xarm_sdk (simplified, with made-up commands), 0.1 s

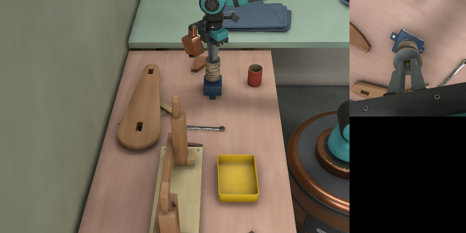R 599 -145 157, 0 0 -100, -48 88 0, 11. Camera 834 1128 1050, -5 -74 -67, -99 12 -6
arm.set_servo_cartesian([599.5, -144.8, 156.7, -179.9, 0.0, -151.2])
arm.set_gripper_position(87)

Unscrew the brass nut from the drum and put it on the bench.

arm.set_servo_cartesian([598.2, -145.0, 155.5, -180.0, 0.0, -116.2])
arm.set_gripper_position(2)
